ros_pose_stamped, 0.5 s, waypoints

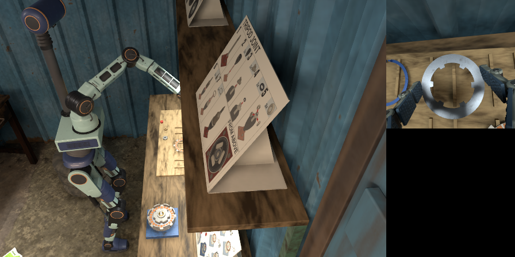R 700 101 881, 46 5 -89, 11 -99 0, 109. Base. Camera 434 -1378 2135, 9 75 -65, 99 -14 -2
pose: {position: {x: 0.6998, y: 0.1007, z: 0.8812}, orientation: {x: -0.970, y: -0.054, z: -0.236, w: 0.013}}
gripper: {position: 0.1092}
base: {forward: 0.0000, left: 0.0000, turn_left: 0.000}

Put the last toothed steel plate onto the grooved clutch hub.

pose: {position: {x: 0.6134, y: -0.0695, z: 0.9025}, orientation: {x: -0.973, y: 0.079, z: -0.215, w: -0.018}}
gripper: {position: 0.1000}
base: {forward: -0.0001, left: 0.0000, turn_left: 0.000}
